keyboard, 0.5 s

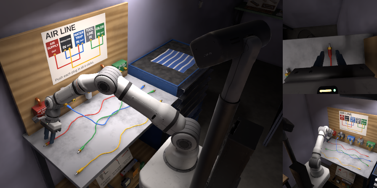R -450 944 799, -21 94 -27, -80 0 61, 38. Base. Camera 975, 3 61 79, 100 -5 0

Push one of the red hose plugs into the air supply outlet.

> f16
